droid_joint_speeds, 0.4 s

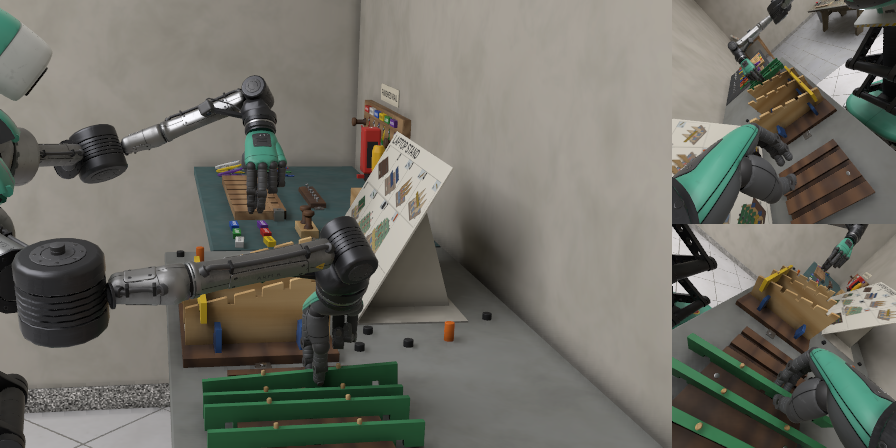R joints 86 64 -66 77 116 -84 -74, 553 -338 42, 0 0 -100, 11 99 0, 5, tips 15 36 124, 24 56 126, 6 57 125, -10 40 62, -21 40 55. L joints 91 44 -49 66 104 -104 -68, 586 255 140, 0 0 -100, 9 100 0, 18, tips 15 -31 124, 23 -64 126, 6 -63 125, -10 -40 66, -22 -39 59. Torso joints 147. Base. Camera 227 -1507 531, 28 93 -23, 96 -28 3

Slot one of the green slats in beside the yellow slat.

[0.17, 0.26, 0.08, 0.83, -0.26, 0.45, 1.46, 1.00, 0.000, 0.000, 0.000, 0.000, 0.000, 0.000, 0.000, 0.000, 0.000, 0.000, 0.000, -0.005, -0.001, 0.000, -0.004, 0.00, -0.01, 0.00, -0.01, 0.00, 0.00, -0.01, 0.81, 0.000, 0.000, 0.000, 0.000, 0.000, 0.000, 0.000, 0.000, 0.000, 0.000, 0.000, 0.000, 0.000, 0.000, 0.000, 0.001, 0.000, 0.000, 0.000]
